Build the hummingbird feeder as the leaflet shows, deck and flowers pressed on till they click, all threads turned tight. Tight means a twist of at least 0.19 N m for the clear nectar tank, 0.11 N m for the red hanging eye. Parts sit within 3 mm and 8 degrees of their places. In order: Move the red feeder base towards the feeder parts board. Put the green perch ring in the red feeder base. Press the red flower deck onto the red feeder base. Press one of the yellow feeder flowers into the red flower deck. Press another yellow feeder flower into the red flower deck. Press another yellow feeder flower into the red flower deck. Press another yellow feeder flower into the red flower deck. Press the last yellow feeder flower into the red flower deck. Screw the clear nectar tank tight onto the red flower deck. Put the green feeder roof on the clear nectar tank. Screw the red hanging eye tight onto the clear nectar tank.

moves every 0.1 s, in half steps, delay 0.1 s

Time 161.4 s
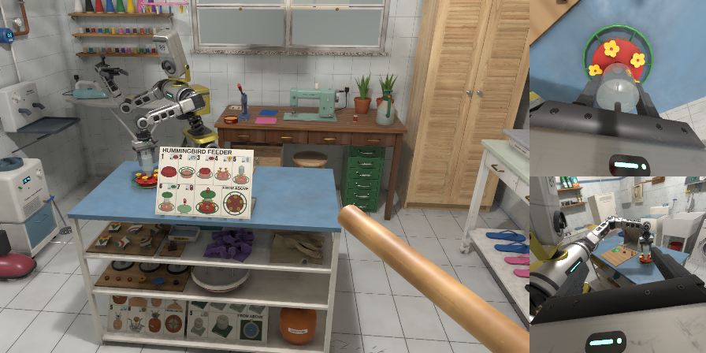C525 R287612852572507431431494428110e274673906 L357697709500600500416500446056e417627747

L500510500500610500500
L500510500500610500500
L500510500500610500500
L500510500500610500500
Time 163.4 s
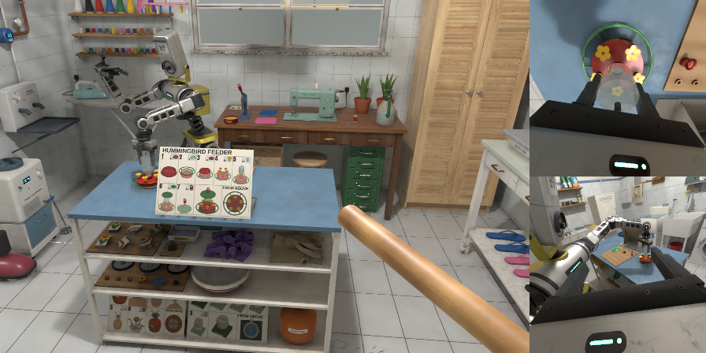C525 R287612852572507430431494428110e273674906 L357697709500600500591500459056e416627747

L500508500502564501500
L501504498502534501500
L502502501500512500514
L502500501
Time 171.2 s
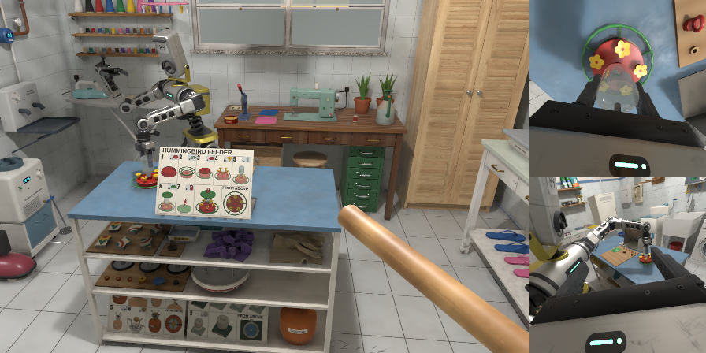C525 R287612852572507430431494428110e273673906 L357698709500600500569500428056e417629747

hold
hold
hold
hold
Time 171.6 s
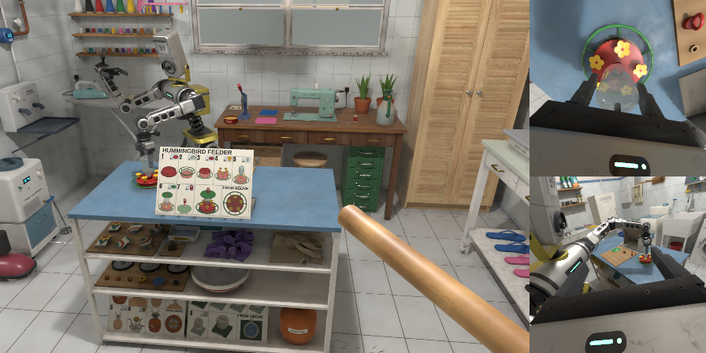C525 R287612852572507431431494428110e273673906 L358698709500600500568500427070e417629747

hold
hold
L500500500500454500500
L500500500501408498500
L498498499500394500500
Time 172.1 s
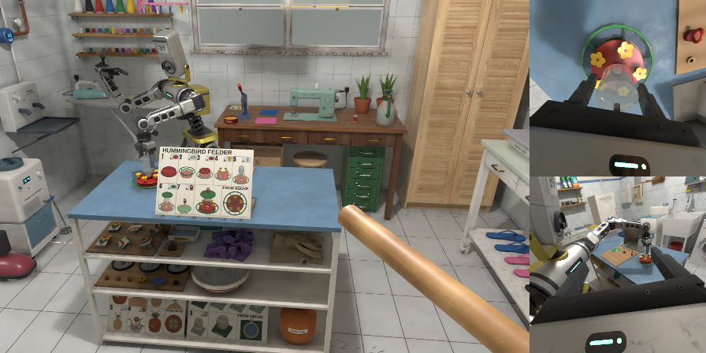C525 R287612852572507431431494428110e273673906 L358698709500600500584500446070e417628747

L500500500500392500500
L500500500502392501500e500498500
L500500500500392500500
L500500500500392500500
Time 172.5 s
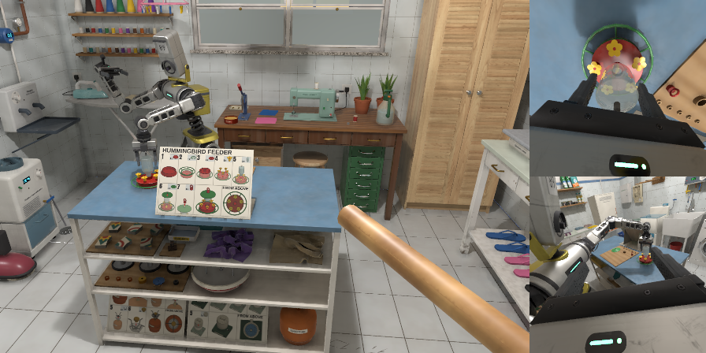C525 R287612852572507431431494428110e273673906 L358698709500600501597500524070e417627747

L498500499500392500500
L500500500500390500500e497496501
L500500500500390500500
L500500500500392500500
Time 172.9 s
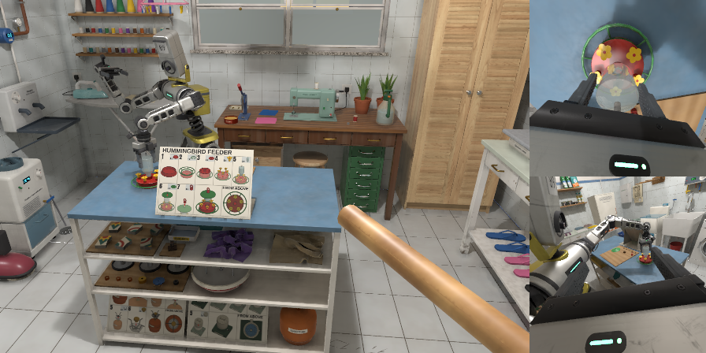C525 R287612852572507430431494428110e273674906 L357698709500600500547500588070e416625747

L500500500500392500500
L500500500500392500500e500498500
L500500500500392500500
L501500498500392500500
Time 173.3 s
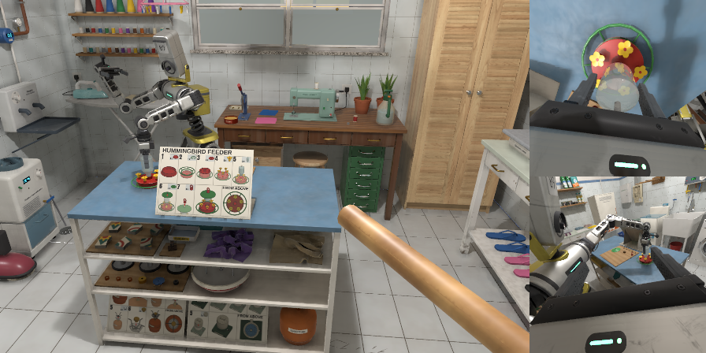C525 R287612852572507431431494428110e273673906 L357698709500600500467500594070e415624748

L500500500500392500500
L500500500500392500500
L500500500500392500500
L500500500500392500500e495492502
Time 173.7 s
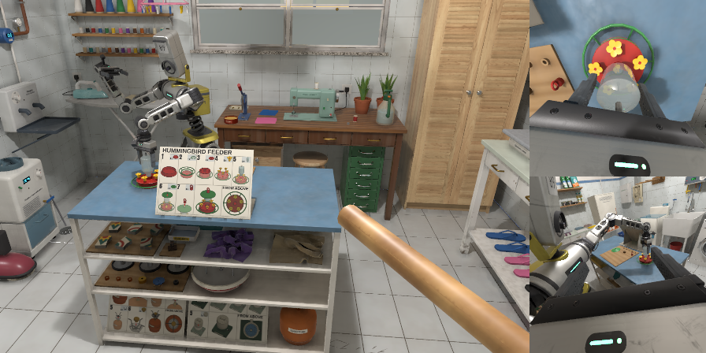C525 R287612852572507430431494428110e273674906 L358698709500600500408500540070e414621748

L500500500500392500500
L500500500500392500500
L500500500500396500500
L500500500501414498500
